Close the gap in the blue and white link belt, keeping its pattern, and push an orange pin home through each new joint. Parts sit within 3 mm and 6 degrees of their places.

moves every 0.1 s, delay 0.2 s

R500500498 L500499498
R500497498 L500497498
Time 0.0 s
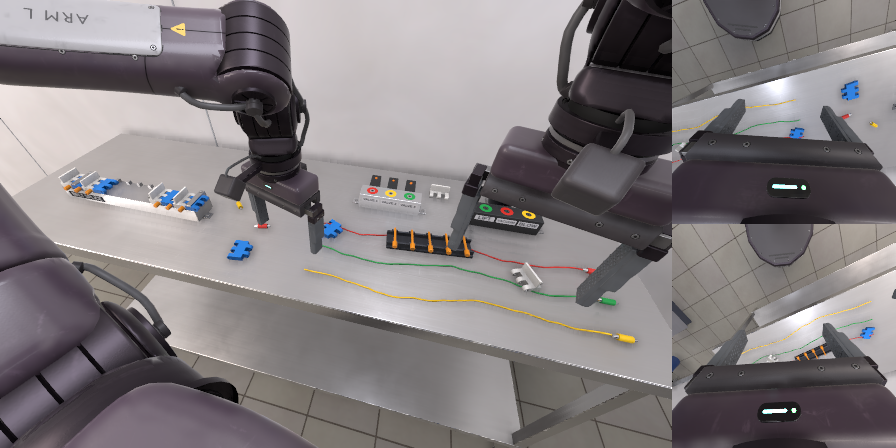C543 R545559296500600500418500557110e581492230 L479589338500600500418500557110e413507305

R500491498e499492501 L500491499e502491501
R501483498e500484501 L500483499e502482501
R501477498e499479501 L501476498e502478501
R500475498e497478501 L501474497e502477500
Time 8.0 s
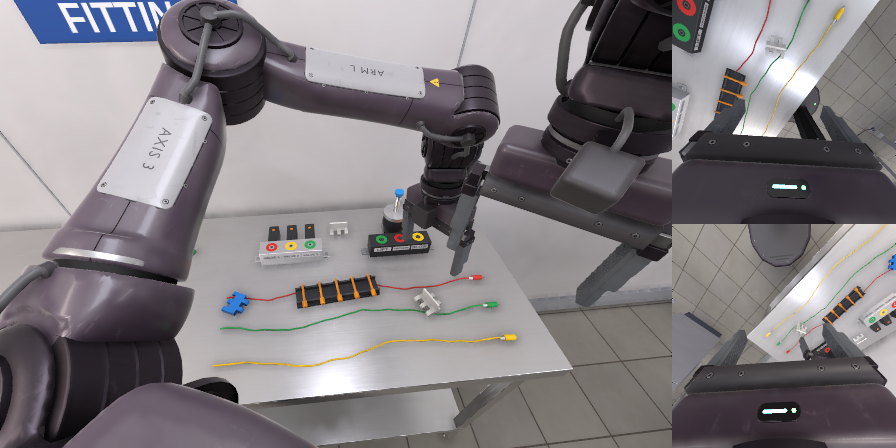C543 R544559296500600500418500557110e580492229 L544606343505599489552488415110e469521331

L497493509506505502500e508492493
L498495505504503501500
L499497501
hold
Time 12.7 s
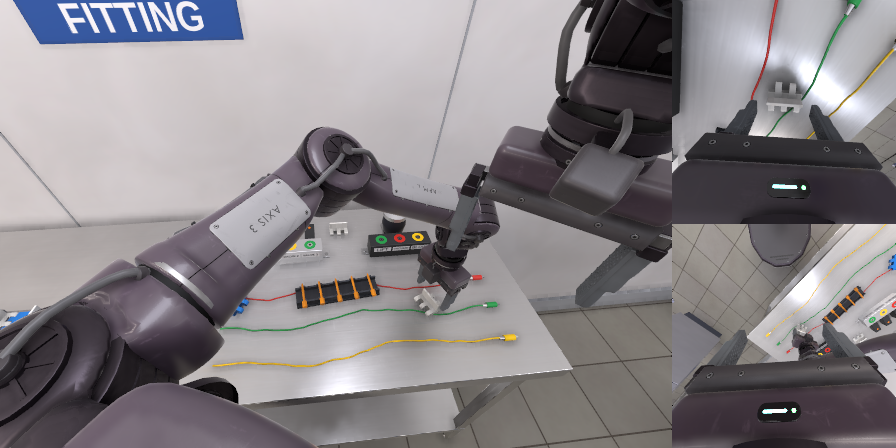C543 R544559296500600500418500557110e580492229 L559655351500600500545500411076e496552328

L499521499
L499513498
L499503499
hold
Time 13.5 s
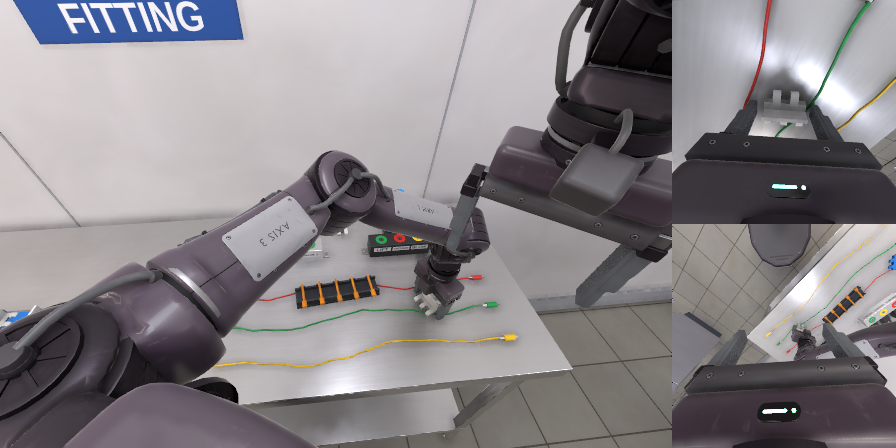C543 R544559296500600500418500557110e580492229 L559666351500600500545500411076e498559327

hold
hold
hold
hold
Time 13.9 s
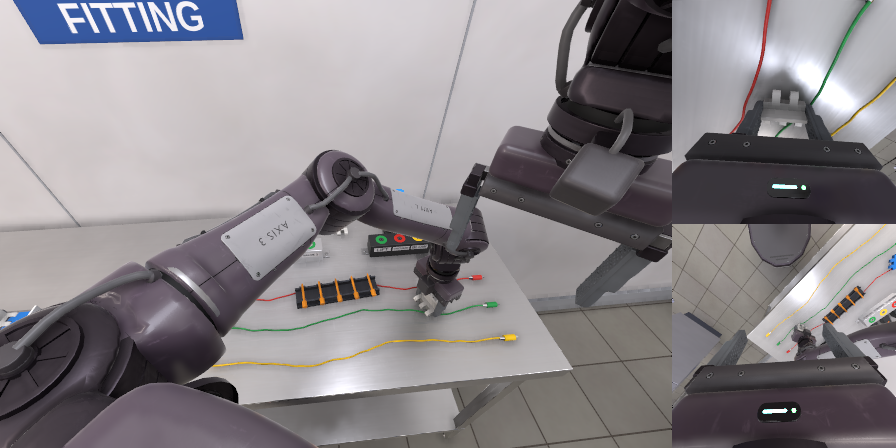C543 R544559296500600500418500557110e580492229 L559666351500600500545500411056e497559327

L499498499
L499493499
L499485499
L499475499
L499466499
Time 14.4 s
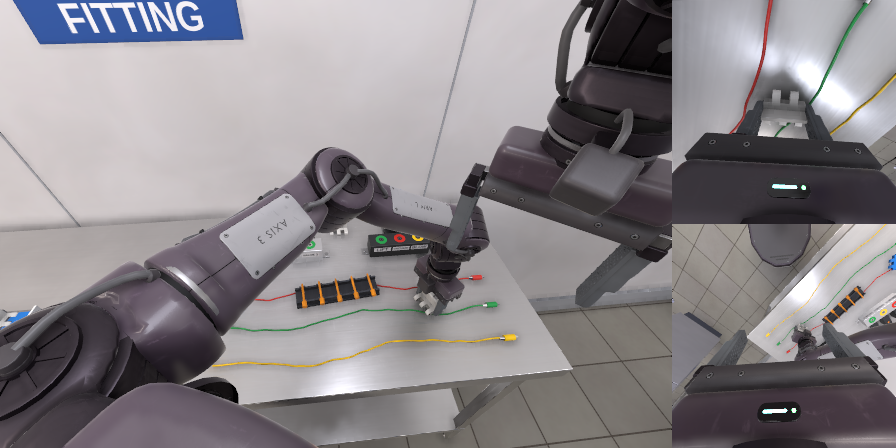C543 R544559296500600500418500557110e580492229 L559664351500600500545500411056e497558327

L499462498
L499463498
L498472499
L499482499
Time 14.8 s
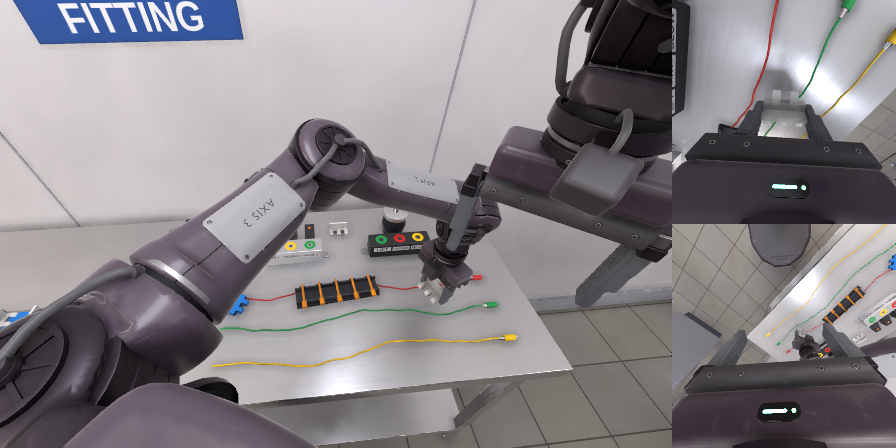C543 R544559296500600500418500557110e580492229 L559650351501600500545500411056e494549329

L499492499
hold
hold
L499499498
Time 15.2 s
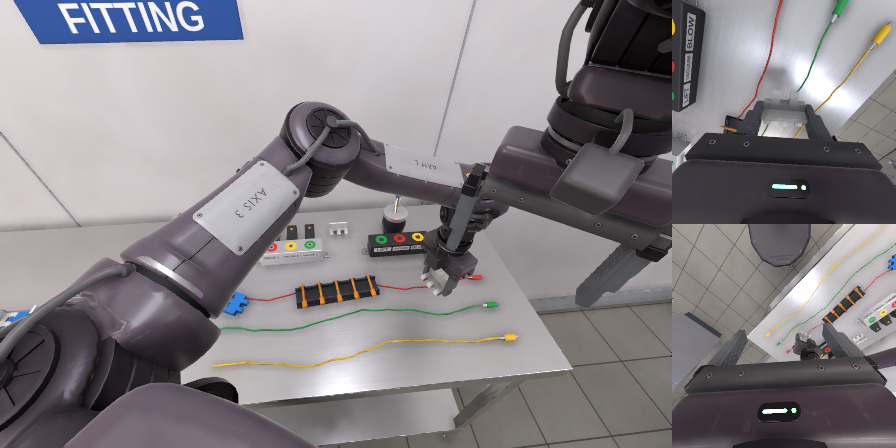C543 R544559296500600500418500557110e580492229 L559643351500600500545500411056e492544329

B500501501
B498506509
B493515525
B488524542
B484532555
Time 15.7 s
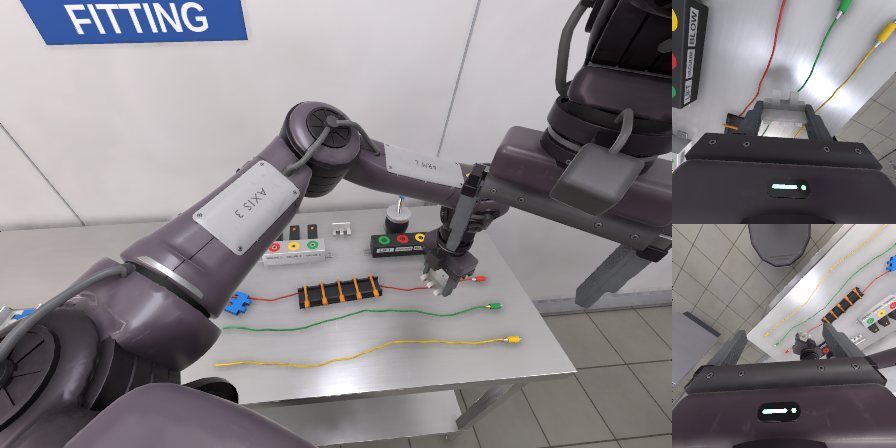C543 R544559296500600500418500557110e579492229 L558643351500600500545500411056e492544330

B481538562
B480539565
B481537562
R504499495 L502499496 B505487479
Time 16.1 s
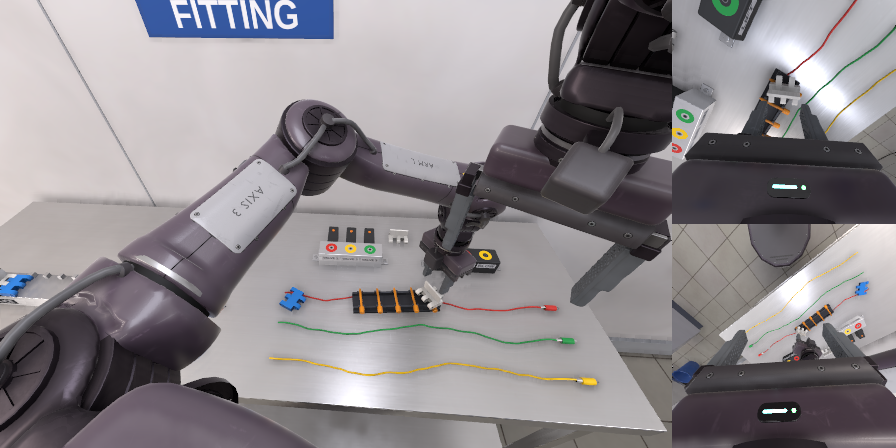C544 R543559296500600500417500556110e582492226 L558643351500600500545499411047e496544329

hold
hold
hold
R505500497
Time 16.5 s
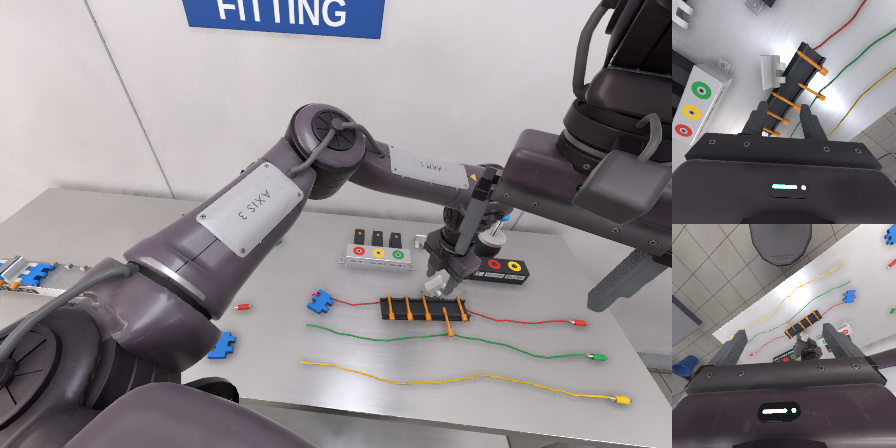C544 R550558294503600499417503556110e594492225 L567642348503600499545498411047e505545325

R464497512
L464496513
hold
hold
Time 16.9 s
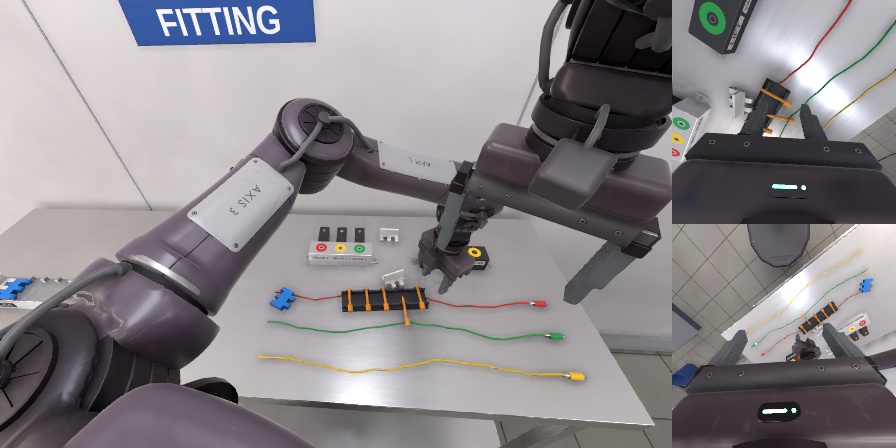C543 R539559297498600500418498557110e569492232 L553644352499600500545501411047e481544332

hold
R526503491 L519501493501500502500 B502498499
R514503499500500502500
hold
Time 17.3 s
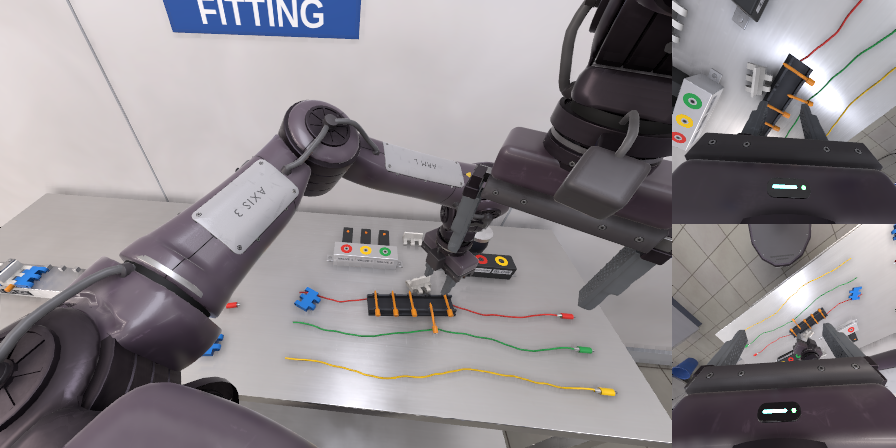C543 R546558295501600500418501557110e585492229 L561642350501600500545499411047e496544330

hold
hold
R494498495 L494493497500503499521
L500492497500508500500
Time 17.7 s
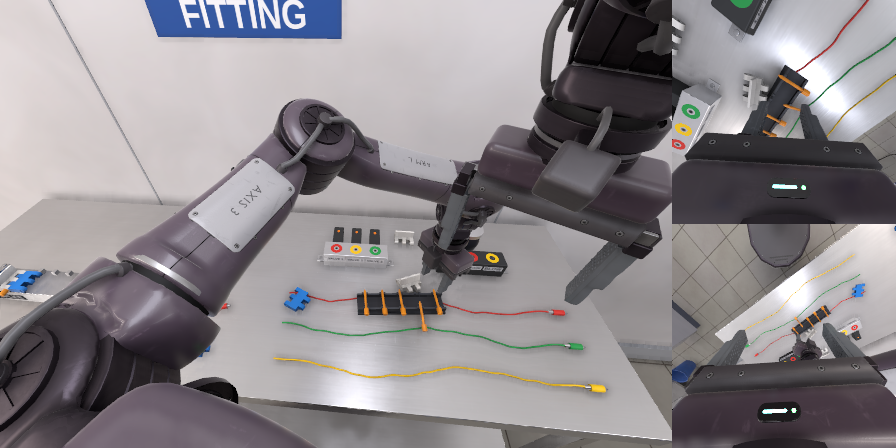C544 R542559296500600499417500556110e578492230 L557643351501600500545499411047e490544329

L501496503499518500500
L498500508497529499500
L492502512496538498500
L488502514496543496500e498506502
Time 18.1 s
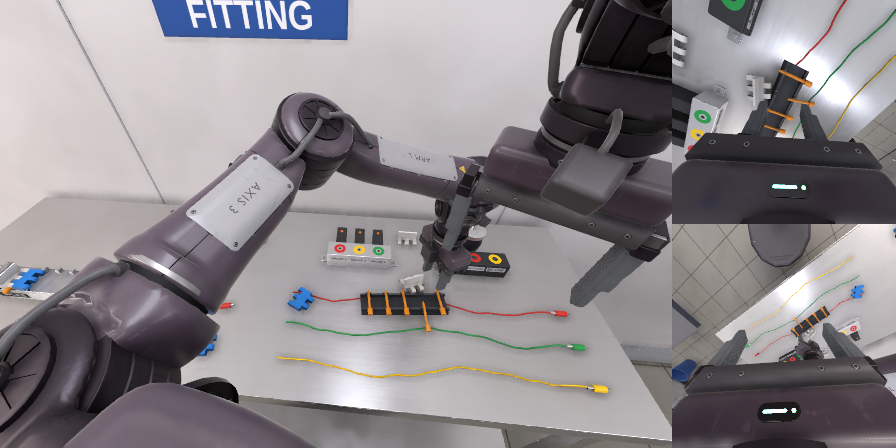C543 R543559296500600500417500556110e580492231 L557641353501600498526498403052e490542331

L487503513497545495500e496511504
L487507513497545495500e499514503
L490510512497546494500e504515500
L491513512498545494500e507512498
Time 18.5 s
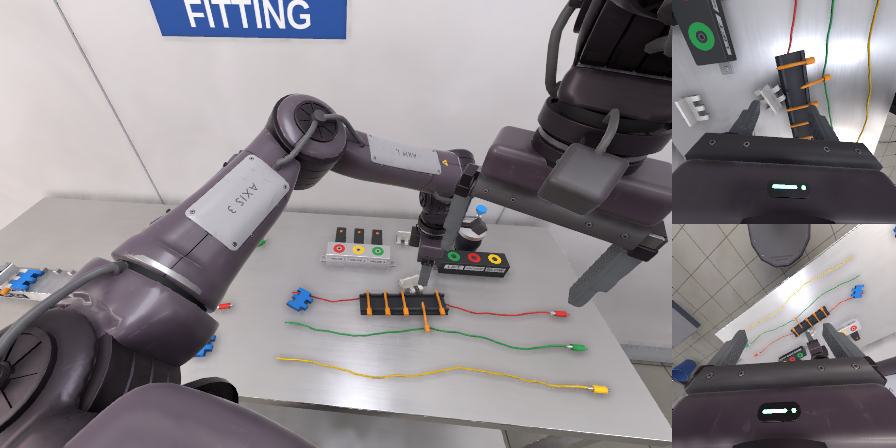C543 R543559296500600500417500556110e580492230 L553643359503600491462493408068e488543331

L492514512498542493500
L493513510498537493500
L494512506499526495500
L496512502500514497500
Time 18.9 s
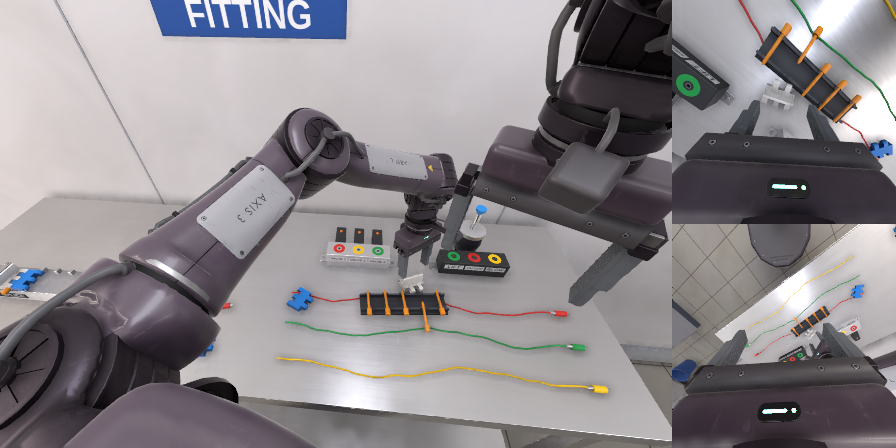C543 R543559296500600500417500556110e579492230 L549649365505599484413496450068e489547331

L498508499501506499500
L499504499
L499502498
L499501498
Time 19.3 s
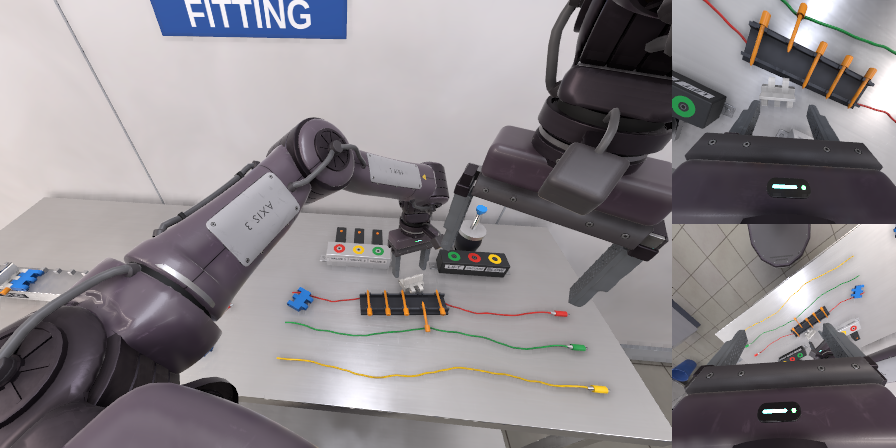C543 R543559296500600500417500556110e580492230 L548654367505598483405500469068e491550331

hold
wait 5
L500499497
hold
L499499498
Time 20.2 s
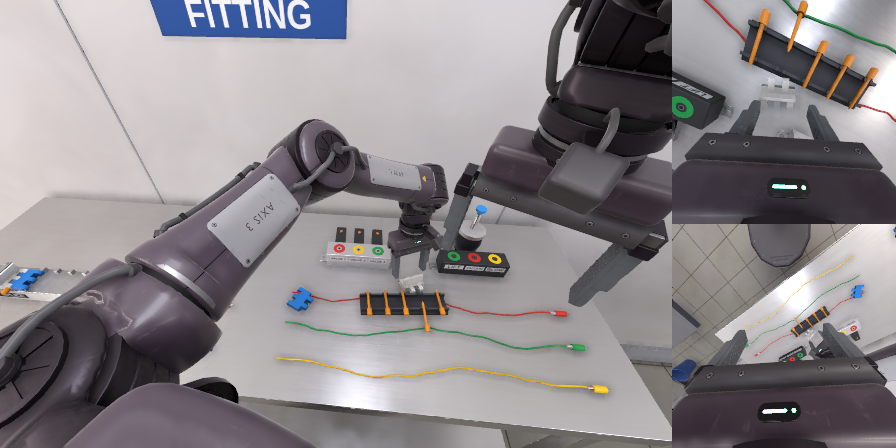C543 R543559296500600500417500556110e580492230 L547654367505598483405499469068e491550331

hold
L500499498
L505501497
L510504496
L508510495501501500500
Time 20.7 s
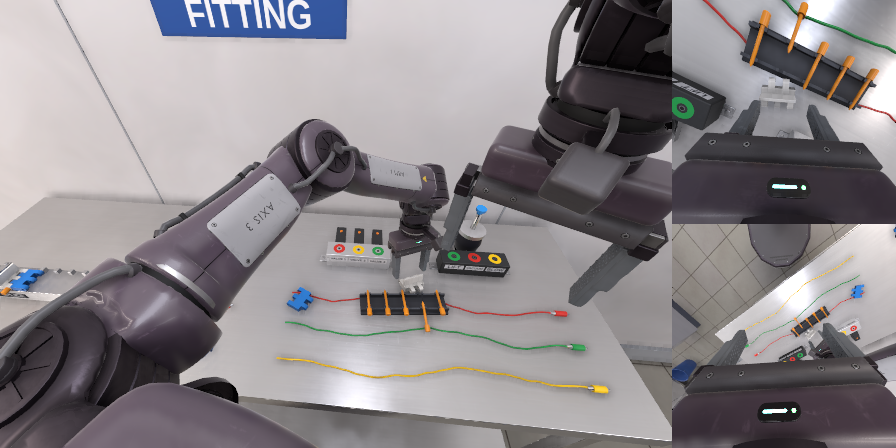C543 R543559296500600500417500556110e580492230 L548654366505598483405500469068e491550331

L503516495
L500519496
L499517496
L499512496
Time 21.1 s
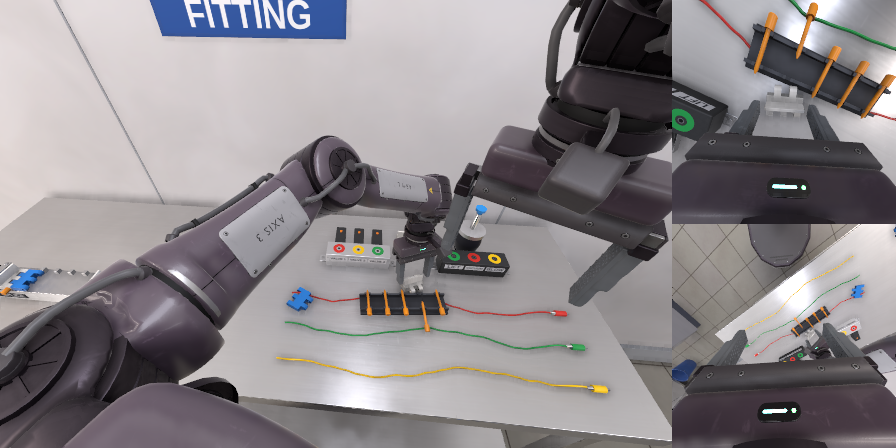C543 R543559296500600500417500556110e579492230 L551660365505598483405500470068e494554329

L499507496
L500503498
hold
L499499498
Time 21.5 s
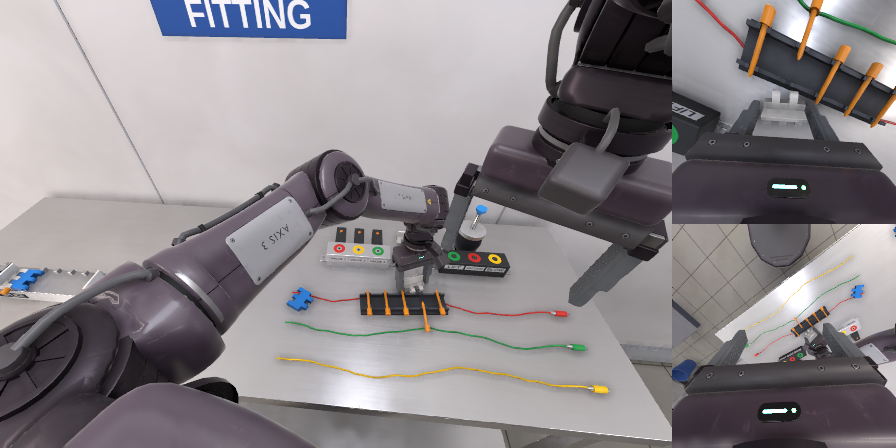C543 R543559296500600500417500556110e580492230 L551665364505598483405500470068e496559328

L498499498500500500479
hold
L499499498
hold
hold
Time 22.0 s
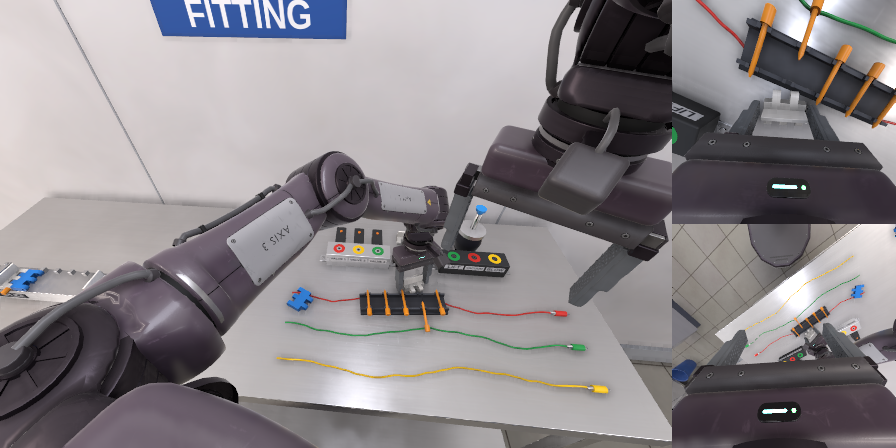C543 R543559296500600500417500556110e580492230 L551665364505598483405500469068e496559328

hold
L499498498
L498492499
L498485501
L498476502
